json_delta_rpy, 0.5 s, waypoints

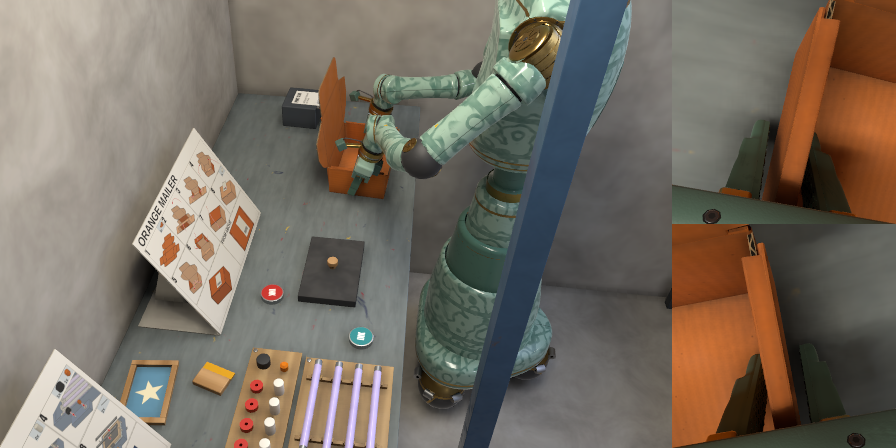R 424 -150 822, 31 -7 -95, -1 -100 7, 26. L 428 80 825, 33 0 -94, -3 -100 -1, 24. Base. Camera 252 1500 1968, 12 -74 -67, -99 -16 1

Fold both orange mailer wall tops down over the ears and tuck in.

{"right": {"position": {"x": 2.6, "y": 0.7, "z": 12.6}, "rotation": {"roll": 4.1, "pitch": 5.9, "yaw": 0.1}, "grip": 0.31}, "left": {"position": {"x": 2.1, "y": -1.7, "z": 7.1}, "rotation": {"roll": 0.0, "pitch": 6.6, "yaw": 0.1}, "grip": 0.31}}
